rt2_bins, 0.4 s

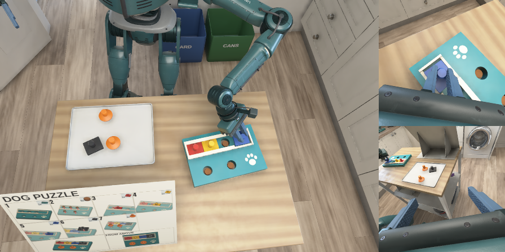R 288 -392 243, 68 53 -51, 62 -79 0, 110. L 492 457 66, 26 55 -79, 86 -51 -7, 20. Base. Camera 833 237 876, -41 3 -91, -8 99 7

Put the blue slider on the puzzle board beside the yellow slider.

0 128 128 128 128 128 128 0 129 128 124 133 114 128 255 128 128 128
